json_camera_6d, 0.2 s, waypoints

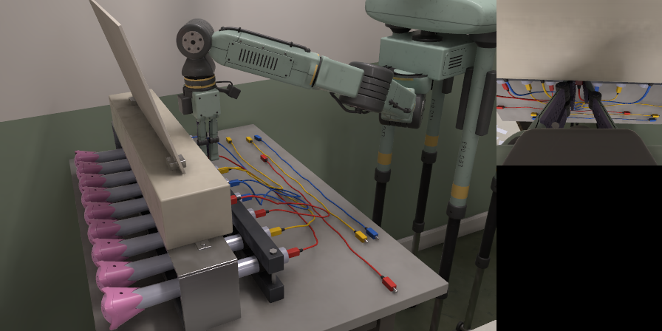R -92 -29 1004, 4 89 45, -41 -39 82, 12. Base. Camera 600, -4 -89 -45
{"arm": {"position": [-0.092, -0.029, 1.004], "rotation": [-0.909, 0.219, -0.354, -0.414, -0.394, 0.821], "gripper": 0.012}, "base": [0.000, 0.000, 0.000]}

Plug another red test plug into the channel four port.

{"arm": {"position": [-0.098, -0.028, 1.002], "rotation": [-0.910, 0.216, -0.355, -0.414, -0.394, 0.821], "gripper": 0.000}, "base": [0.000, 0.000, 0.000]}
